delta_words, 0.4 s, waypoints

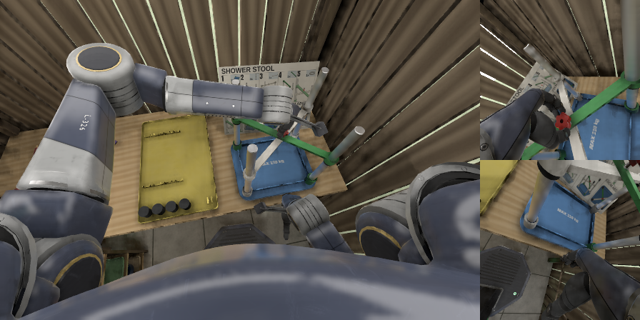R 153 639 90, 3 92 -40, 16 39 91, 96, tips 15 -12 123, 21 106 124, 4 106 125, -13 107 122, -28 104 102. L 140 491 346, 0 100 0, -52 -1 -85, 28, tips 15 -25 124, 24 -68 126, 6 -68 125, -10 -43 56, -22 -42 51. Base. Head -6 64. Camera 1566, 0 90 44, 100 0 0

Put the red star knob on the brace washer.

R right 0 L down 4 near 1 close 15t501486497i498507498m500506498r500501500l500500500 E501499
